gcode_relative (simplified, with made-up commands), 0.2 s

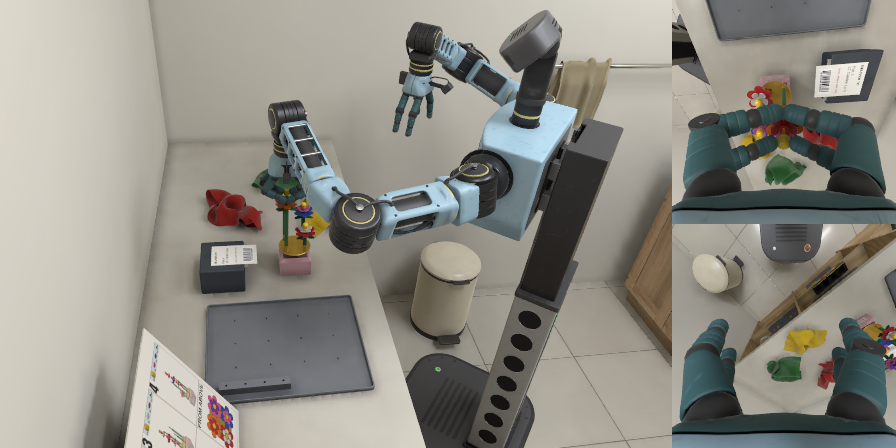R 345 -51 1189, 0 0 -100, 0 100 0, 112, tips 19 -66 131, 19 66 131, -19 66 131, -19 -66 131. L 481 334 1084, 0 0 -100, 81 58 0, 0, tips 19 6 109, 19 -8 109, -19 -13 109, -19 13 109. Base. Camera -180 1256 1855, 40 -70 -59, -85 -53 6

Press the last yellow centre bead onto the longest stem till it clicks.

T2 G91 G1 X-0.1 Y0.2 Z-4.0
